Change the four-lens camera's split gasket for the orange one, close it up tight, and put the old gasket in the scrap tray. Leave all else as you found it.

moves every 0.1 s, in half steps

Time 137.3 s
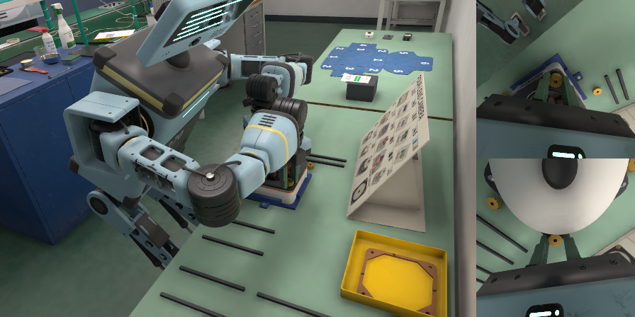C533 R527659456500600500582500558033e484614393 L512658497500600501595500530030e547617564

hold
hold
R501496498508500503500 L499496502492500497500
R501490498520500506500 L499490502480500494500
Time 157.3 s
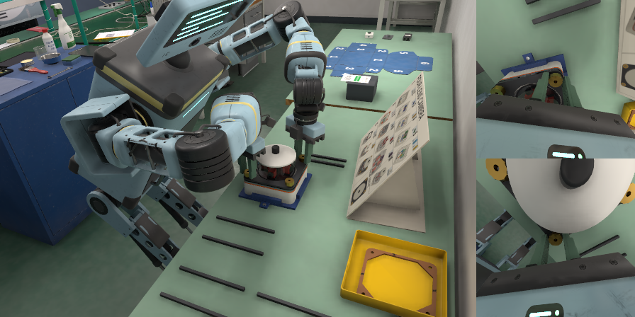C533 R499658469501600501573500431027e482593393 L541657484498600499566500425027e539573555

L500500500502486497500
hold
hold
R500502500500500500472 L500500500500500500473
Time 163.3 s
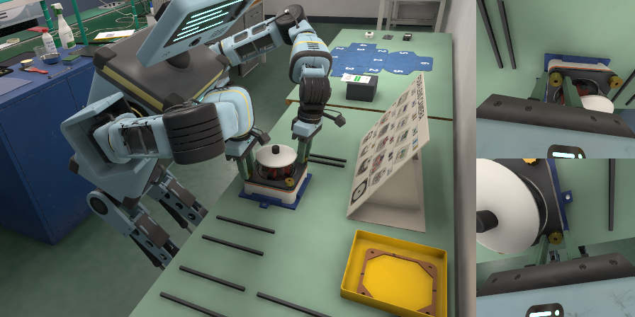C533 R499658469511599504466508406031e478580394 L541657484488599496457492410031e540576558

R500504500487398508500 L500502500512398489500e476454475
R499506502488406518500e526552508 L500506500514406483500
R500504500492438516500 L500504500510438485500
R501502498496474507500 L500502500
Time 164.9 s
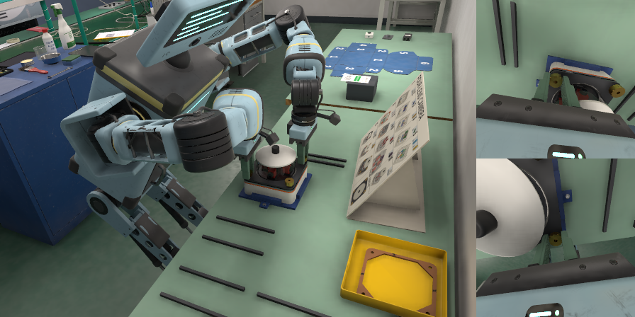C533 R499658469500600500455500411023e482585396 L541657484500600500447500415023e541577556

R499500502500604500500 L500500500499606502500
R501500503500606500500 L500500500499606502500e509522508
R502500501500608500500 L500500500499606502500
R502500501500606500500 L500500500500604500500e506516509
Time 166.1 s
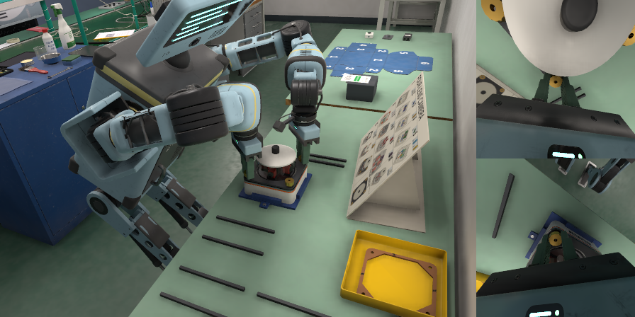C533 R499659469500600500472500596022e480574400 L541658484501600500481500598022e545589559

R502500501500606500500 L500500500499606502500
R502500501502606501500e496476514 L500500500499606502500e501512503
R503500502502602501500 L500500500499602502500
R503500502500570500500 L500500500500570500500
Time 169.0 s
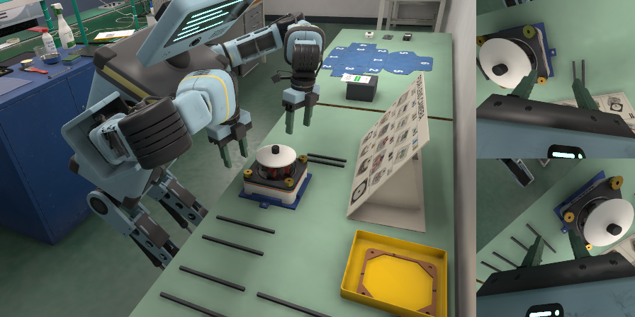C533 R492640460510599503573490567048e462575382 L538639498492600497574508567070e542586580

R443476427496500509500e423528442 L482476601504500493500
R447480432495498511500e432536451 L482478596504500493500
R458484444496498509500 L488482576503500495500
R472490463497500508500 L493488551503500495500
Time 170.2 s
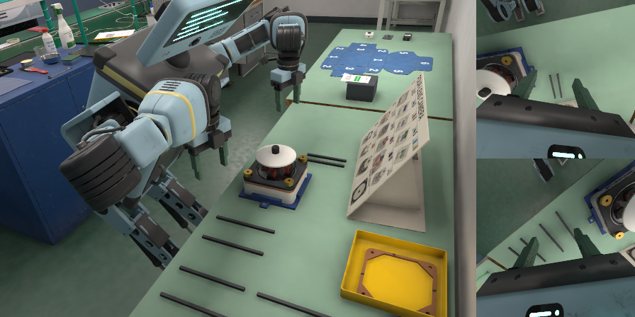C533 R477634440500600500574500568069e444582371 L534632525500600500574500568070e535585601

hold
hold
hold
hold
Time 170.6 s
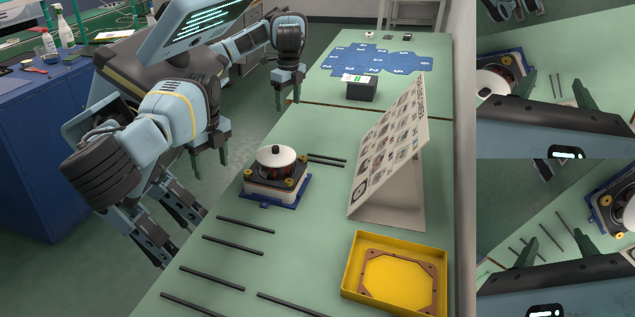C533 R477634440500600500574500568069e444582371 L534632525500600500574500568070e535585601

done
